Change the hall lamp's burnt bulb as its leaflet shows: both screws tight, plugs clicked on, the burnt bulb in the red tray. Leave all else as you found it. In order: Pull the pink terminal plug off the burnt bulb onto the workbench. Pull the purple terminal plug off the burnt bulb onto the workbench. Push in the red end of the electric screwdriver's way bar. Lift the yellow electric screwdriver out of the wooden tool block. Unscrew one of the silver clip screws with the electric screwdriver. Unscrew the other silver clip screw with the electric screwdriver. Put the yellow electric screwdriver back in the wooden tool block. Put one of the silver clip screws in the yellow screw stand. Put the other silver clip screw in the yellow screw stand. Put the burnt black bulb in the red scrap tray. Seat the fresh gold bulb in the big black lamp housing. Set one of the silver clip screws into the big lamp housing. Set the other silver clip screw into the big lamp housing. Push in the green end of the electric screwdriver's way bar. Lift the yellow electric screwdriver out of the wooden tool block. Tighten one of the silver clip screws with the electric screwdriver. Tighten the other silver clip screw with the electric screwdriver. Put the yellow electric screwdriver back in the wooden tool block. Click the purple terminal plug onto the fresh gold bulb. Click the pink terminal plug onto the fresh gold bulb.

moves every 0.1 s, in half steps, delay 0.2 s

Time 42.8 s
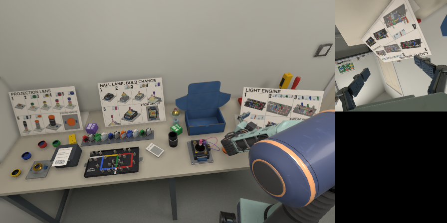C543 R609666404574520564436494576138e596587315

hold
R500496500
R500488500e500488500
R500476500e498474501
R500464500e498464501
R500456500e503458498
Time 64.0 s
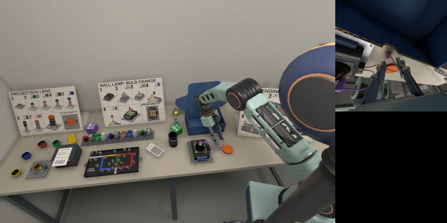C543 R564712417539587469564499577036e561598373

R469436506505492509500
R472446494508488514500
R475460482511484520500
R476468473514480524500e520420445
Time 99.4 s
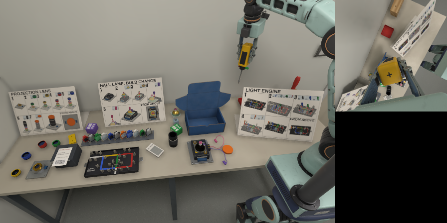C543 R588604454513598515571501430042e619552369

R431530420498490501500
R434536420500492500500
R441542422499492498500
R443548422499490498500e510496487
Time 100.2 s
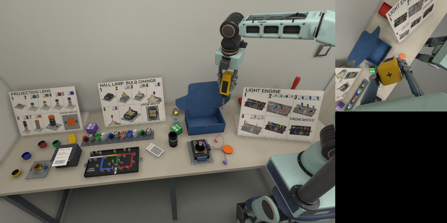C543 R560622420513598517581500441042e622548357

R459574433500490500500e488504502
R463576437500492500500e481506505
R464584442500492500500e473508508
R465586449500492500500
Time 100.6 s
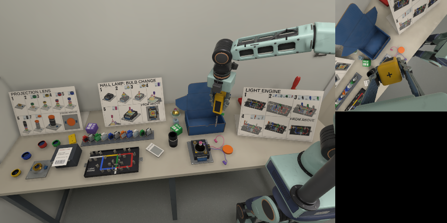C543 R551638405512598518585500447042e621549356

R469586458500494500500
R475580469501496502500
R485568481500496503500
R491552489
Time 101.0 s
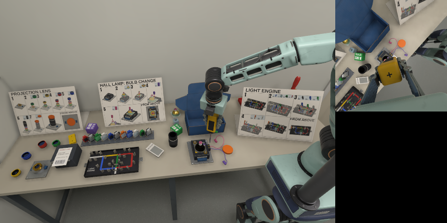C543 R544658394512597520587500451042e613551358

R496534495
R499518498500500500500
R500506500
hold
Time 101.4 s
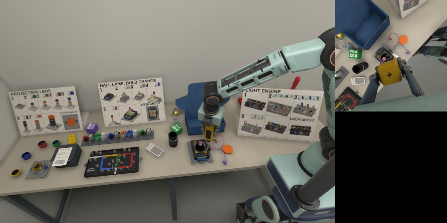C543 R542669392510598520588500453042e607554360

hold
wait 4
R499502498
R497506500498500501500
R496510501500500503500
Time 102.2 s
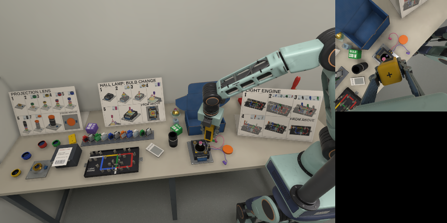C543 R542669392510597520588500453042e607554360

R496512501500500503500
R497514500
R499514498
R500518500
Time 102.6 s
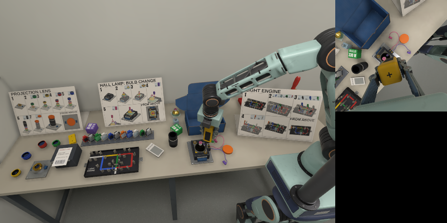C543 R541671392509598519588501453042e606555361

R500520500
hold
hold
hold
